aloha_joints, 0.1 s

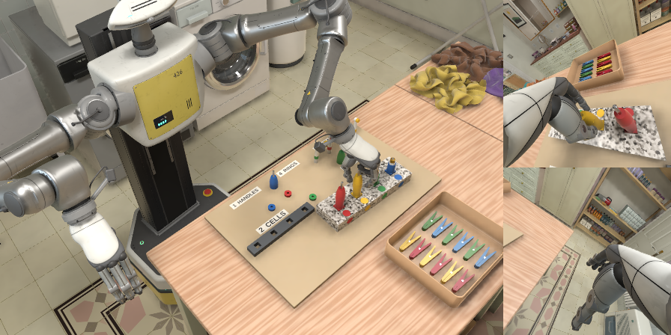R joints 47 96 -19 101 -95 81 -148, 553 -454 249, 0 0 -100, 98 -17 0, 104, tips 9 -10 133, 25 112 135, 7 113 135, -11 113 131. L joints 105 57 -108 110 65 -67 107, 710 186 107, 0 -2 -100, -92 -38 1, 20, tips 14 -25 135, 17 -76 136, 7 -47 80, -11 -43 71. Torso joints 621. Base. Camera 1128 -572 1076, -51 45 -73, 70 71 -6
[1.839, 0.988, -1.884, 1.925, 1.136, -1.165, 1.860, 0.19, 0.014, -0.025, 0.135, 0.017, -0.076, 0.136, 0.007, -0.047, 0.080, -0.011, -0.043, 0.071, 0.819, 1.670, -0.339, 1.754, -1.661, 1.421, -2.591, 1.00, 0.009, -0.010, 0.133, 0.025, 0.112, 0.135, 0.007, 0.113, 0.135, -0.011, 0.113, 0.131, 0.621, 0.000, 0.000, 0.000]

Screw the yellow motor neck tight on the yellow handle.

[1.869, 0.852, -1.874, 1.810, 1.327, -1.435, 2.208, 0.19, 0.015, -0.026, 0.135, 0.017, -0.076, 0.136, 0.007, -0.047, 0.081, -0.011, -0.043, 0.072, 0.822, 1.669, -0.338, 1.753, -1.660, 1.424, -2.592, 1.00, 0.009, -0.010, 0.133, 0.025, 0.112, 0.135, 0.007, 0.113, 0.135, -0.011, 0.113, 0.131, 0.619, 0.000, 0.000, 0.000]
